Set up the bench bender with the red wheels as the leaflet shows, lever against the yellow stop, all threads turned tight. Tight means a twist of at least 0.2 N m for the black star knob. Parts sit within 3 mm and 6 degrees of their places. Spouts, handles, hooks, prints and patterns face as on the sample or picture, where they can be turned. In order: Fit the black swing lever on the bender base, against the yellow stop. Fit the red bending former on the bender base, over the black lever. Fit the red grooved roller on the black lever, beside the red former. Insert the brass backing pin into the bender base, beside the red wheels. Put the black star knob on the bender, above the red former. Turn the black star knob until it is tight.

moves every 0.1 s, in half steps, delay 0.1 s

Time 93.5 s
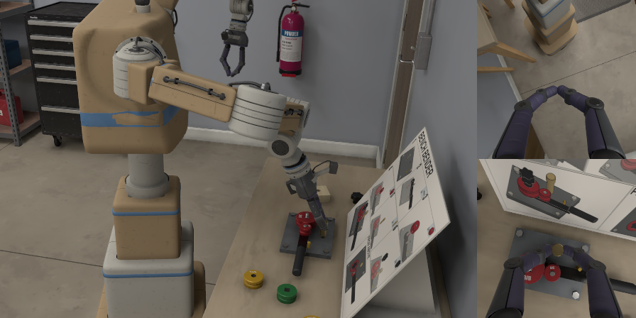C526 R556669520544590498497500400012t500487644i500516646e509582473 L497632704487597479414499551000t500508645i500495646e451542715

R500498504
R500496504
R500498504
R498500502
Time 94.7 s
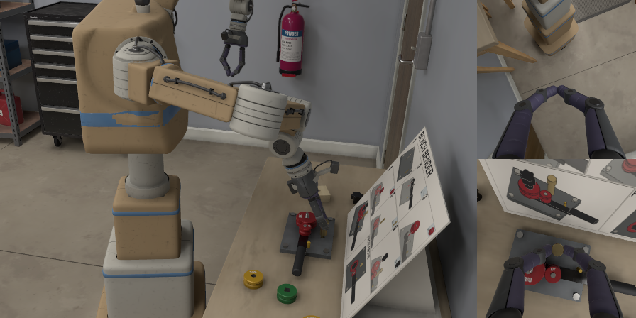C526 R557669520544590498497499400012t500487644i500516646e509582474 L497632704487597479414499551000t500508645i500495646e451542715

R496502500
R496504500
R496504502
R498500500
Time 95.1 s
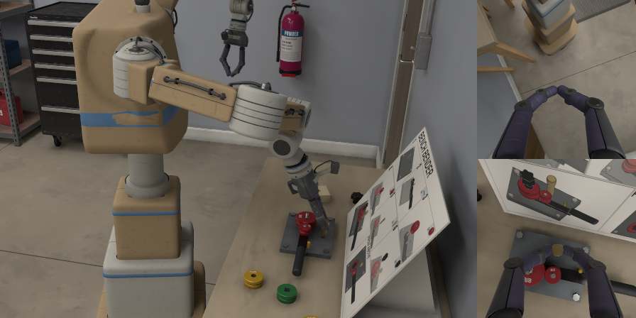C526 R557669520544590498497500400012t500487644i500516646e509582474 L497632704487597479414499551000t500508645i500495646e451542715

R496500500
R496502500
hold
R496504500
R496506500
R496504498
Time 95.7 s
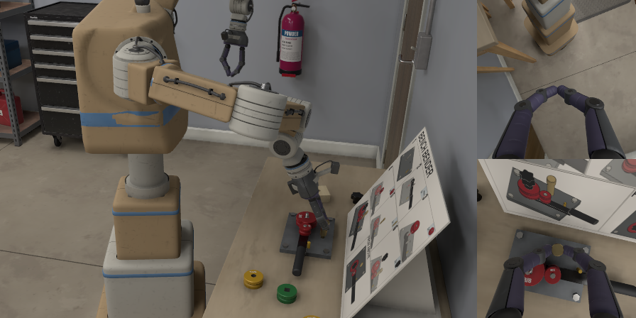C526 R557669520544590499497500400012t500487644i500516646e509582474 L497632704487597479414499551000t500508645i500495646e451542715

R498500498
hold
R496502500
R496504500
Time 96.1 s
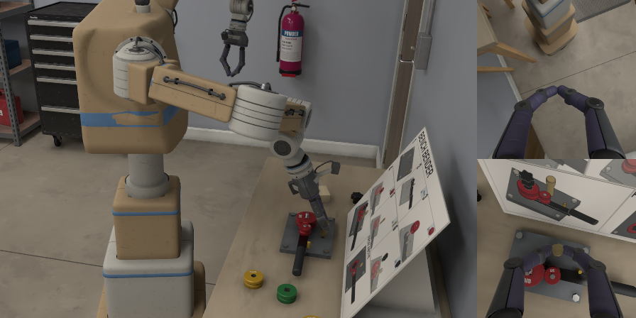C526 R557669520544590499497500400012t500487644i500516646e509582474 L497632704487597479414499551000t500508645i500495646e451542715

R496506498
hold
R495504495
R496502496
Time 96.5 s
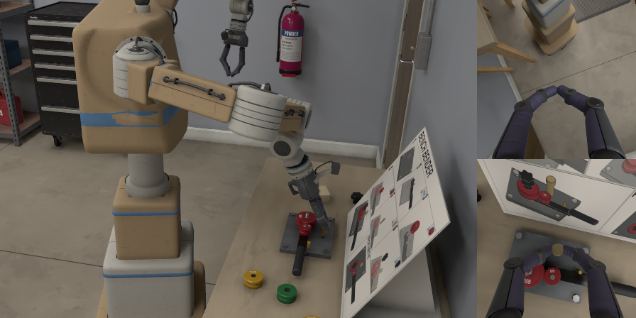C526 R557670520544590499497500400012t500487644i500516646e509582474 L497632704487597479414499551000t500508645i500495646e451542715

hold
hold
hold
R496504498
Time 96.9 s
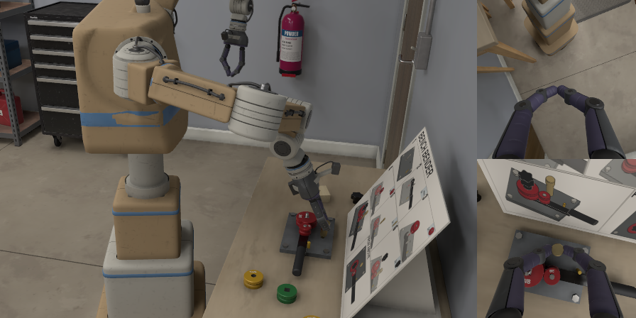C526 R557669519544590499497500400012t500487644i500516646e509582473 L497632704487597479414499551000t500508645i500495646e451542715

hold
R495502493
R495500495
R496502498
R496504498
hold
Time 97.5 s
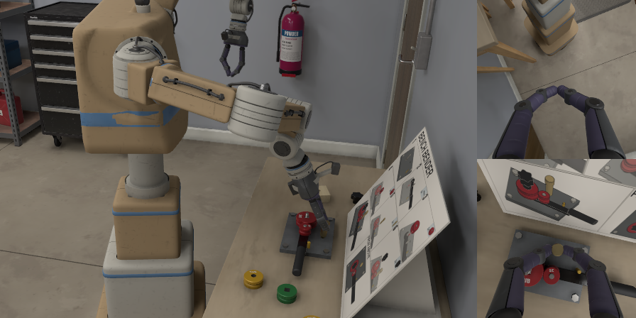C526 R557669519544590499497500400012t500487644i500516646e508582473 L497632704487597479414499551000t500508645i500495646e451542715

R496506498
R496504496
R493502493
hold
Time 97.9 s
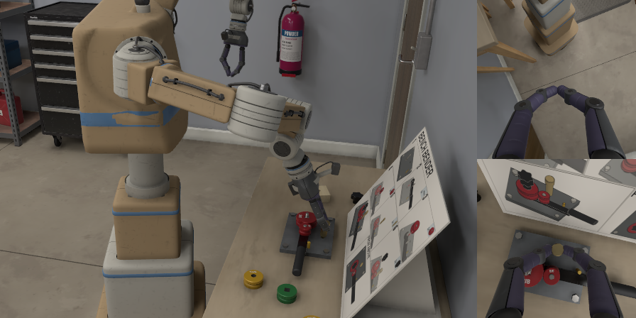C526 R557670519544590499497500400012t500487644i500516646e508582473 L497632704487597479414499551000t500508645i500495646e451542715

hold
R496504498
hold
R496506498
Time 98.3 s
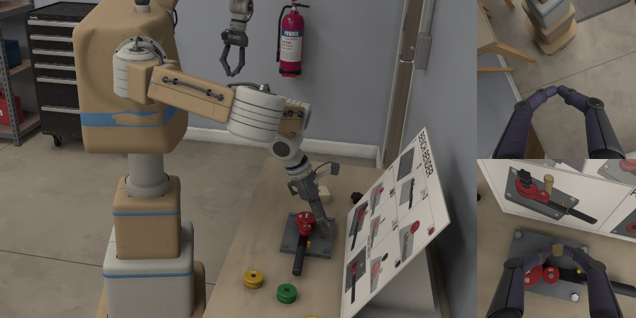C526 R557669519544590499497500400012t500487644i500516646e508582472 L497632704487597479414499551000t500508645i500495646e451542715

R495504495
R493502493
R495502495
hold
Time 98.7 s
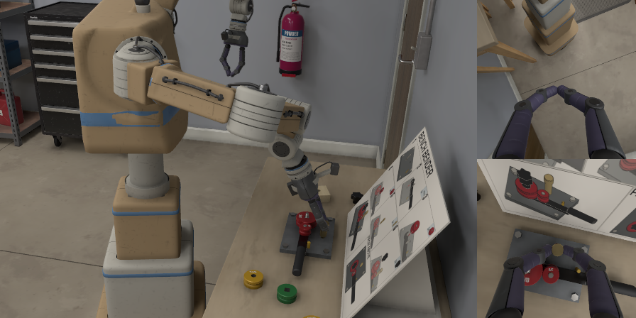C526 R556669519544590499497500400012t500487644i500516646e508582472 L497632704487597479414499551000t500508645i500495646e451542715

R496504498
hold
R496506496
R493504495
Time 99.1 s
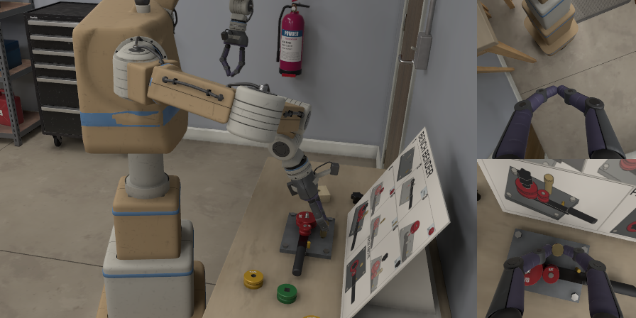C526 R556670519544590499497500400012t500487644i500516646e508583472 L497632704487597479414499551000t500508645i500495646e451542715

R493502495
hold
hold
R496504498
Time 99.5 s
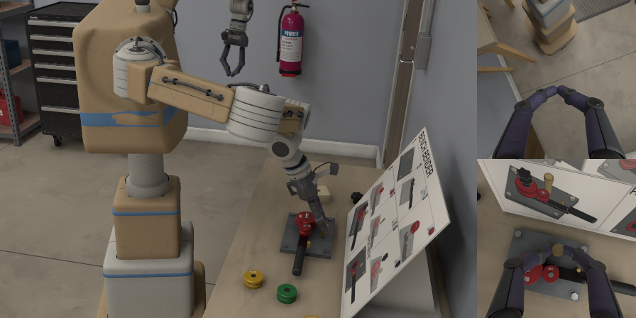C526 R556669519544590499497501400012t500487644i500516646e508583472 L497632704487597479414499551000t500508645i500495646e451542715

R498506502498500502500
R498508502
R496512500
R494516499
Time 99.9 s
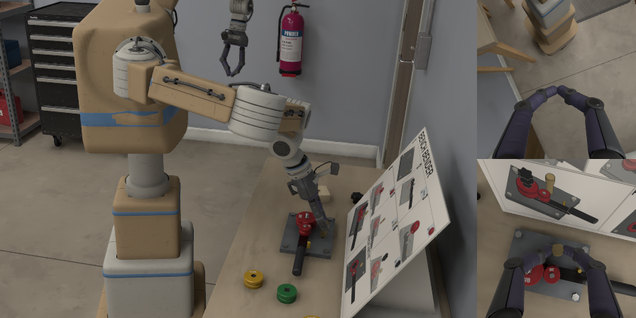C526 R556670519544590498497500400012t500487644i500516646e509583473 L497632704487597479414499551000t500508645i500495646e451542715

R494518497
R494520497
R492522497
R492526497
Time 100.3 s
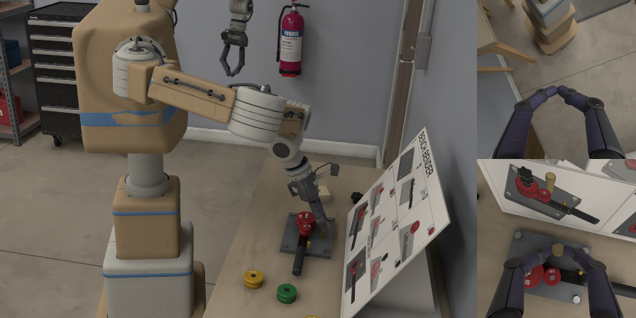C526 R557671520545589498497499400012t500487644i500516646e509583474 L497632704487597479414499551000t500508645i500495646e451542715

R492528497
R490532497
R493530495
R493532495
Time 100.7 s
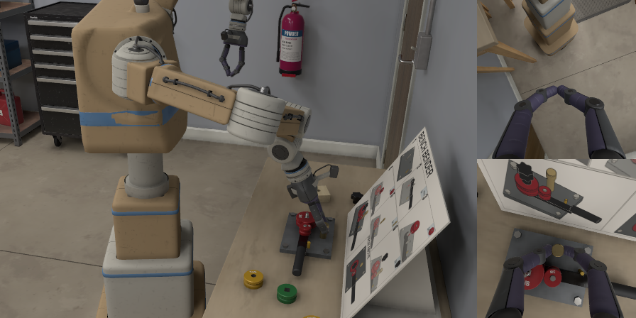C526 R557672520545589498497500400012t500487644i500516645e509584474 L497632704487597479414499551000t500508645i500495646e451542715

R495536493
R495538493
R498498498500500500500i500456473 L498498496
L496498496
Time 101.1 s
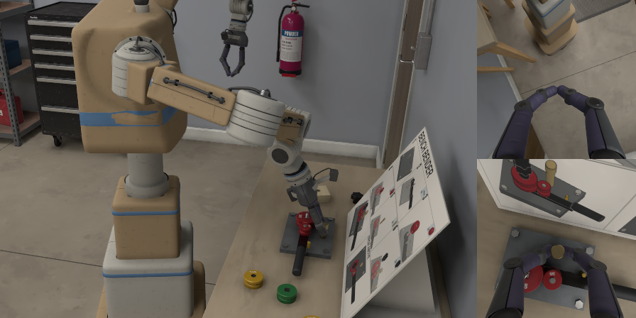C526 R556674520544590498497499400009t500488643i500514644e509586474 L497632704487597479414499551000t500508645i500495646e452542715

hold
hold
hold
hold
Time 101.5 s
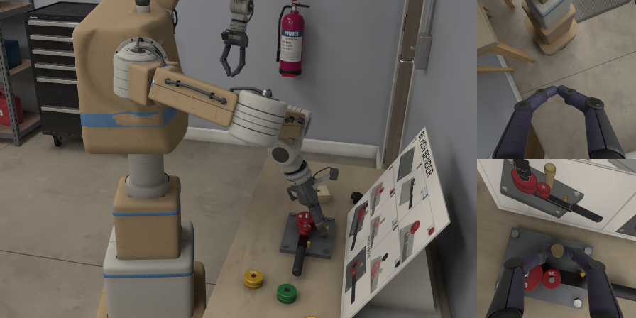C526 R557673519545590498497499400009t500487644i500513645e509585474 L497632703486597479414499551000t500508645i500495646e451543715

R496496500
hold
R496496500500500500500
hold
R496498500
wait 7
Rt500526486i500460475
Rt500513494i500479490
Rt500499500i500499500
Rt500498500i500502500
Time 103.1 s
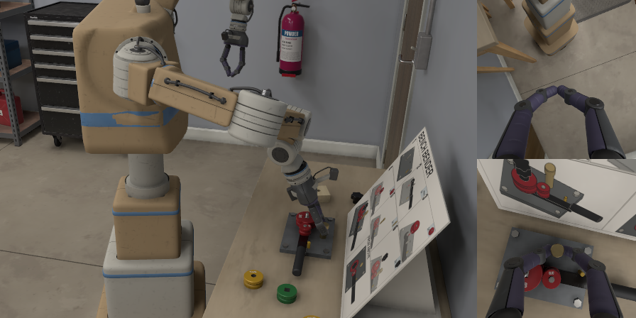C526 R557673519545589498497499400010t500487644i500514645e509585474 L497632704487597479414499551000t500508645i500495646e451543715

Rt500496500i500504500
Rt500493500i500506500
Rt500492501i500507500
Ri500506501
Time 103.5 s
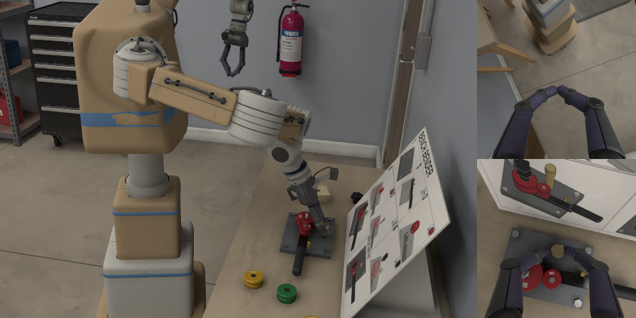C526 R557673520545589498497499400022t500481644i500519645e509585474 L497632704487597479414499551000t500508645i500495646e451543715

Rt500497501i500503501
R496484500t500499501
R498458500
R505442513500500498500
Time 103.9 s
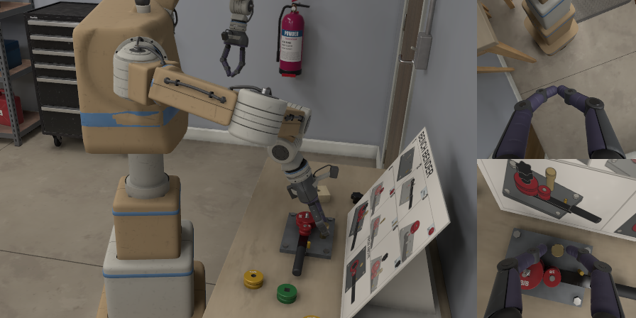C526 R557671520545589498498499400030t500476646i500523646e509584474 L497632704487597479414499551000t500508645i500495646e451543715

R514442532500500496500t500498500i500502500
R528452554500498496500t500493500i500507500
R538462571500498496500
R545472580
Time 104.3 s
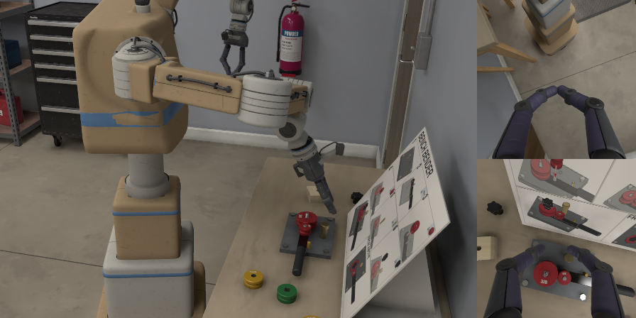C526 R562659528547588499498500400038t500472646i500527646e512578479 L497632704487597479414499551000t500508645i500495646e451543715

R547482582500498496500
R545490582501498494500
R545496582501498494500
R545504582
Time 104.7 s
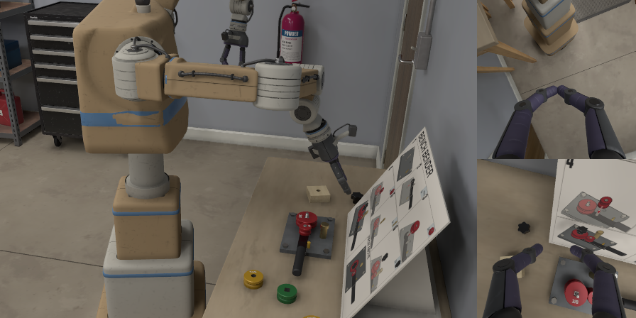C526 R574656547550587500500500400044t500469646i500530646e519577497 L497632704487597479414499551000t500508645i500495646e451543715

R543512580501498494500
R538524571
R529536558501498494500
R518542534
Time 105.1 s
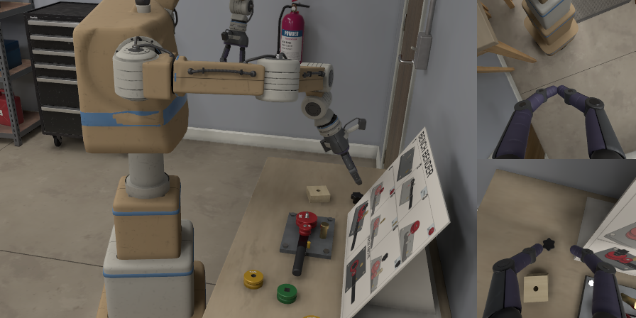C526 R584660564551586500501500400044t500469646i500530646e520580517 L497632704487597479414499551000t500508645i500495646e451542715

R503538510
R495526495
R493512493
hold
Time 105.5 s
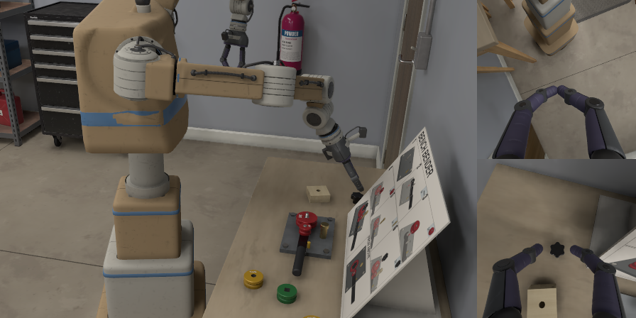C526 R586667567553585500501500400044t500469646i500530646e519585524 L497632704487597479414499551000t500508645i500495646e451542715

hold
hold
hold
R493500493
R495500493
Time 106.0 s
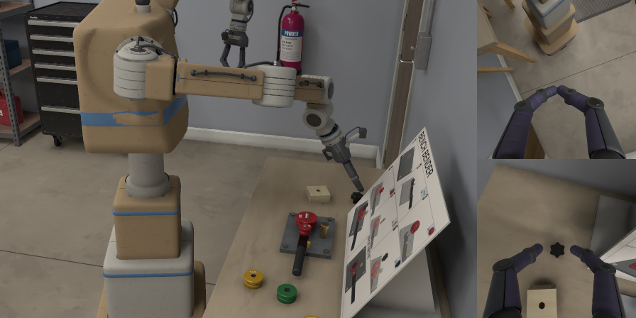C526 R586667567553585501501500400044t500469646i500530646e519586524 L497632704487597479414499551000t500508645i500495646e451542715

R495498493
hold
hold
R493502495
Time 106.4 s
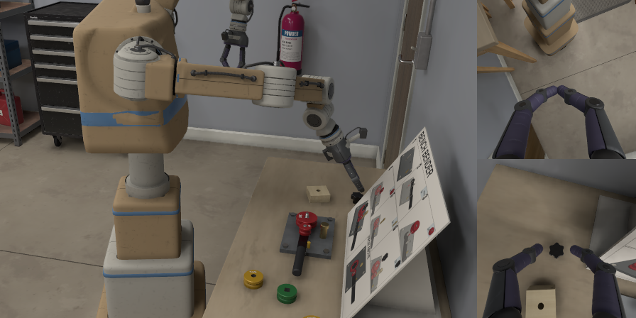C526 R586667567553585501501500400044t500469646i500530646e519586524 L497632704487597479414499551000t500508645i500495646e451542715

R493514495
R491526493
R491534493
R493534495
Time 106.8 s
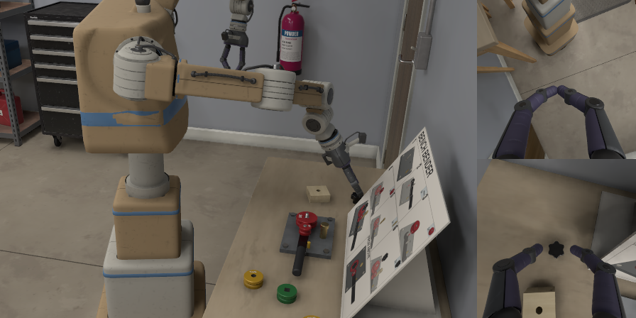C526 R586671567553585501501500400044t500469646i500530646e519588524 L497632704487597479414499551000t500508645i500495646e451542715

R492526497
R493516495
R493508495
hold
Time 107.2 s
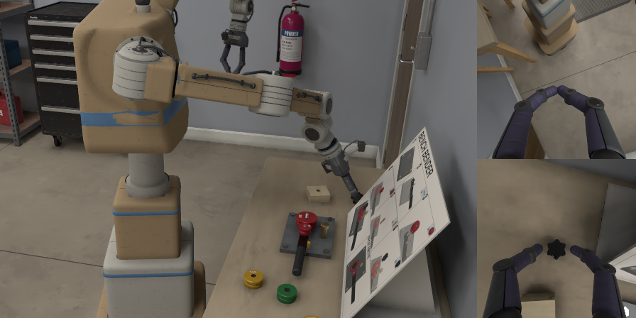C526 R586677567553585501501500400044t500469646i500530646e518591525 L497632704487597479414499551000t500508645i500495646e451542715

hold
Rt500505500i500495500
hold
Rt500505500
Rt500505500i500495500
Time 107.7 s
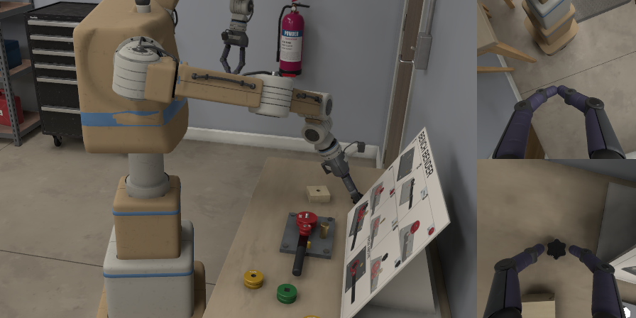C526 R586677567553585501501500400037t500473646i500527646e518592525 L497632704487597479414499551000t500508645i500495646e451542715

Rt500505500i500495500
Rt500505500
Rt500502500i500495500
Rt500511496i500483494
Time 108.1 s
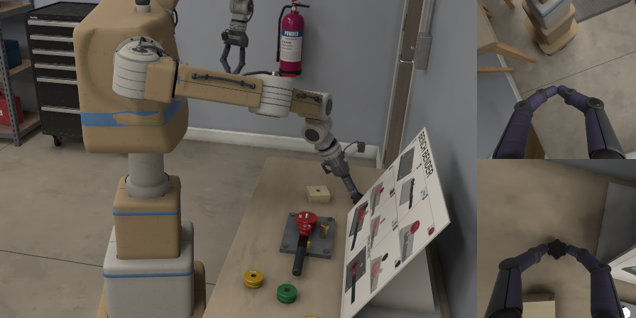C526 R586677567553585501501500400028t500478646i500523647e518592525 L497632704487597479414499551000t500508645i500495646e451542715

Rt500523490i500466484
Rt500532483i500456473 Li500504499
R493496495
R493482495i500456473
R491464493500498500500
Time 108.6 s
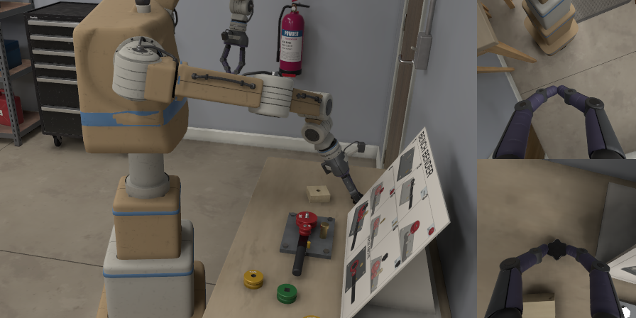C526 R586677567553585501501500400023t500481645i500521646e518592525 L497632704487597479414499551000t500508645i500495646e451542715

R480450484500490500500
R467440468500484500500
R449444452502480500500
R437452438502478500500
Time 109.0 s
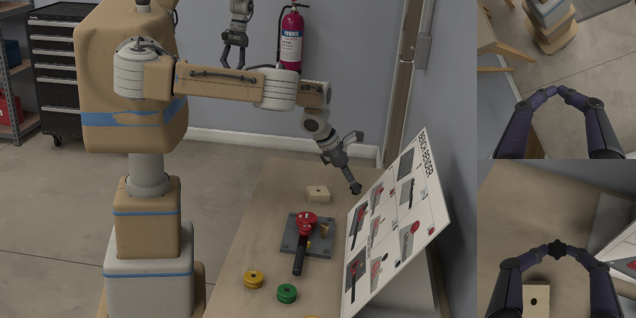C526 R583667564553585504508500400023t500481645i500521646e520584516 L497632704486597479414499551000t500508645i500495646e451542715

R429464431500476500500
R426472429498476500500
R424480431498476502500
R426486431500478502500
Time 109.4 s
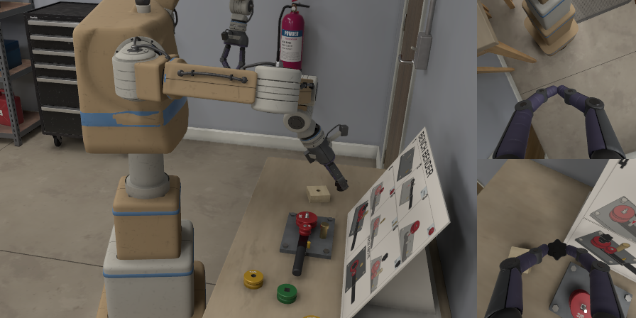C526 R569659551553584514525500403023t500481645i500521646e517577492 L497632704486597479414499551000t500508645i500495646e451543715

R424492429500476502500
R428500431500476502500 Li500503498
R438508442500476502500
R453518456500478502500
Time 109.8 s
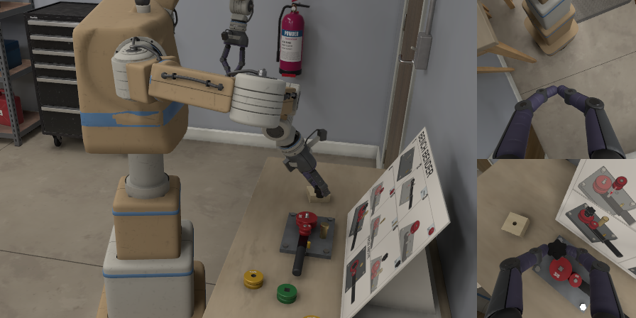C526 R553657537549584523542500409023t500481645i500521646e507576470 L497632704487597479414499551000t500508645i500495646e451543715

R473526477
R489528491500494500500
R496518498
hold
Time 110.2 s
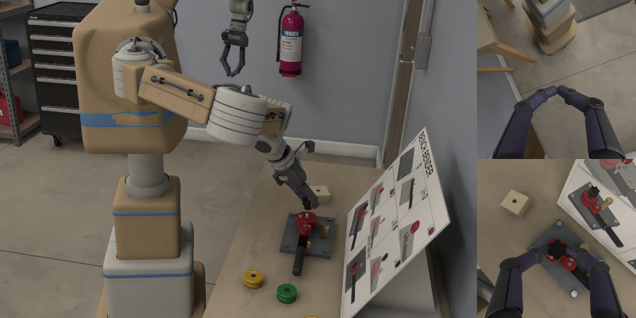C526 R547662531546584528551500414023t500481645i500521646e499580461 L497632704487597479414499551000t500508645i500495646e451543715

hold
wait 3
R496498502
hold
hold
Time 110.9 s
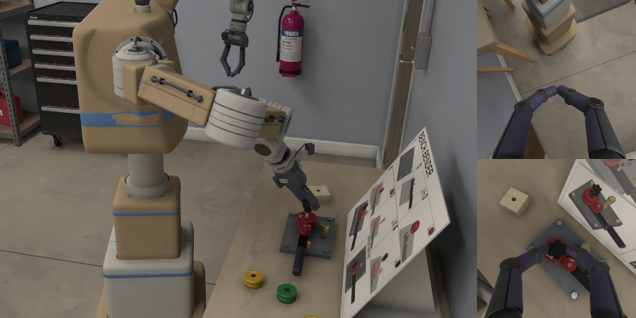C526 R547662531546584528552500414023t500481645i500521646e499581461 L497632704487597479414499551000t500508645i500495646e451543715

hold
R496502500
R496504502500500502500
R498504502
R498506500
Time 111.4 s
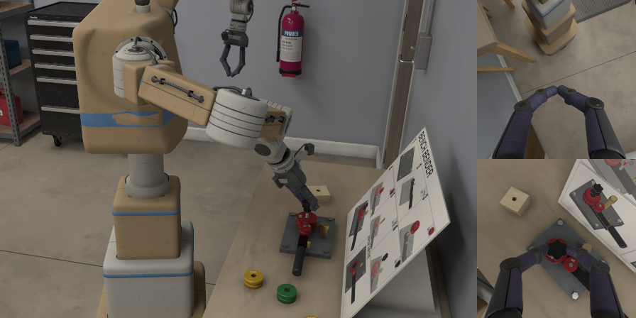C526 R547663531545585528552500414023t500481645i500521646e500581462 L497632704487597479414499551000t500508645i500495646e451543715

R496508500498500500500
R496508500
R496508500e513498512
R496508498e509502509
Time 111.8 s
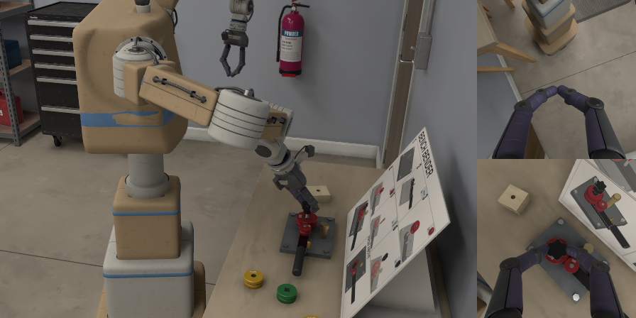C526 R547665532545585527552500414023t500481645i500521646e500582463 L497632704487597479414499551000t500508645i500495646e451543715

R496508498e507508509
R496508500e509506509
hold
R496502500
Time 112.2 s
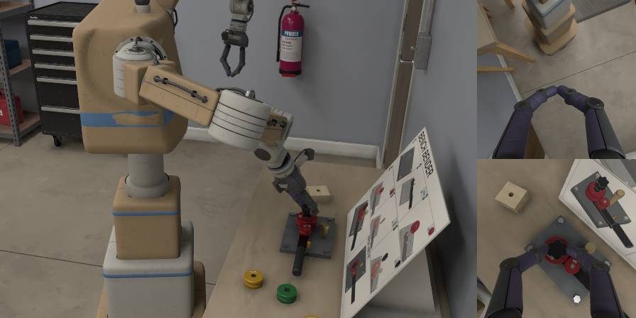C526 R547666532545585527551500414023t500481645i500521646e501582463 L497632704487597479414499551000t500508645i500495646e451542715

hold
hold
R496498500
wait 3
Rt500519492i500470486
Rt500503499i500494499
Rt500498500i500501500
Rt500496500i500503500
R498500500t500495500i500505500
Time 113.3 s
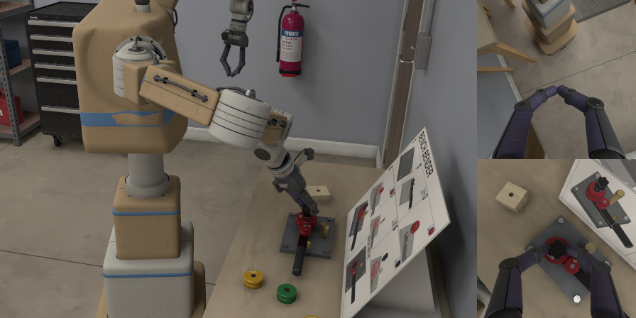C526 R547666532545585527551500414028t500479645i500523647e501582463 L497632704487597479414499551000t500508645i500495646e451542715

Rt500494501i500505500
hold
Ri500501500
R498500500498500504500
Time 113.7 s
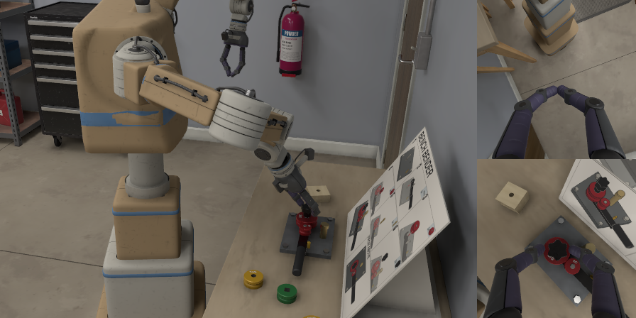C526 R547666532545585527552500414039t500473646i500528647e501582463 L497632704487597479414499551000t500508645i500495646e451542715

R498502500492500515500
R500500500485500526500
R502498500480500532500t500499500
R502496502478500534500
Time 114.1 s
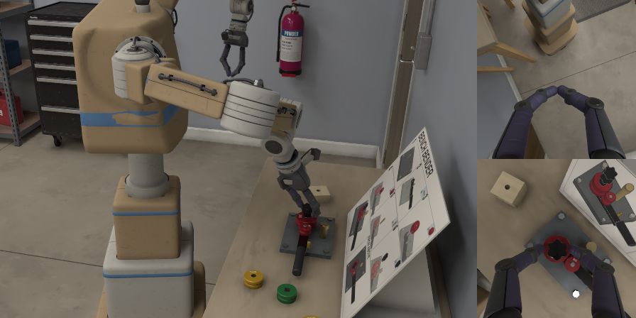C526 R547667532533592521552500414039t500472646i500528647e505579468 L497632704487597479414499551000t500508645i500495646e451542715

R502496500478500534500
R500498500480500532500
R500498500480500532500
R498498500483500526500
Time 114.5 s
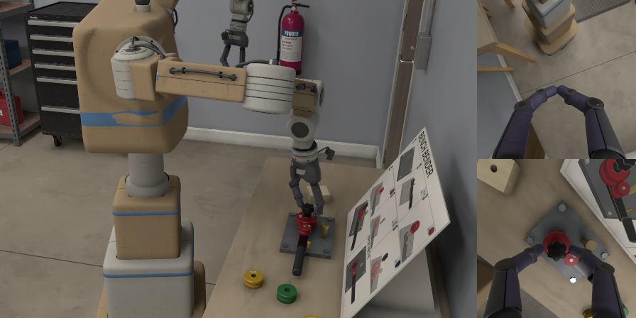C526 R548667532509599506552501415040t500471646i500528647e514574483 L497632704487597479414499551000t500508645i500495646e451542715

R498496500492500513500
R496498500
hold
Rt500505500i500495500
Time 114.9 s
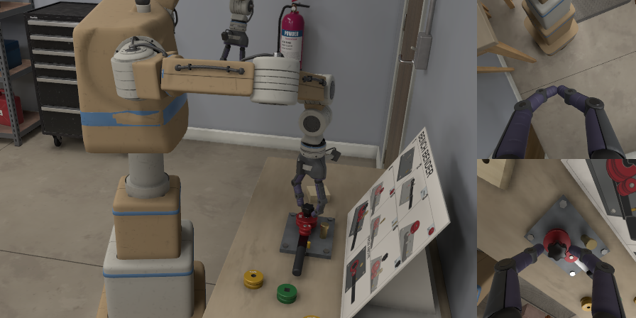C526 R548667532500600501552501414040t500471646i500528647e517573491 L497632704487597479414499551000t500508645i500495646e451542715

hold
Rt500505500i500495500
Rt500505500i500495500
Rt500502500i500499500
Rt500506498i500490497
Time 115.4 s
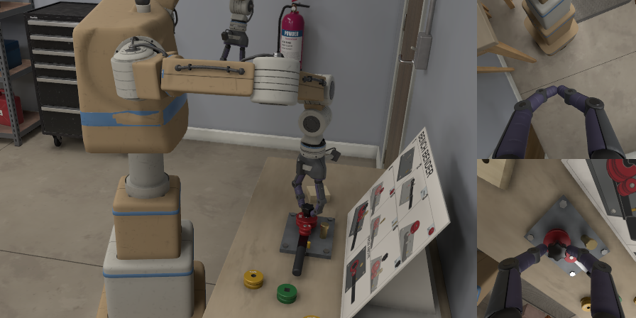C526 R548667532500600501552501414029t500477646i500523647e517573492 L497632704487597479414499551000t500508645i500495646e451542715

Rt500516494i500475490
Rt500524488i500463481
Rt500523490i500465483
Rt500523490
Ri500466484
Rt500522490i500467484
Rt500521491
Ri500467485
hold
R495498495i500468485
R493498495
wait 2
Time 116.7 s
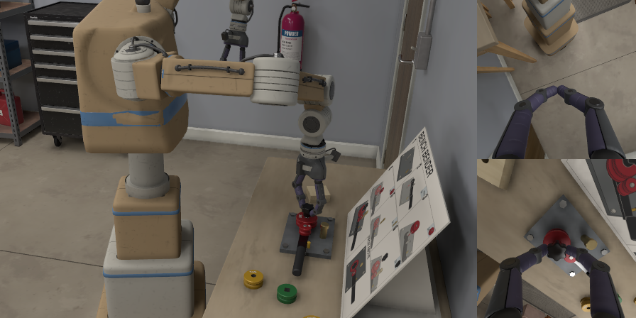C526 R548667532500600501552501414024t500480645i500521646e517573491 L497632704487597479414499551000t500508645i500495646e451542715

R495498495498522502500
R495498495498546502500
R493498495500574500500
R493498495500596500500e505504513
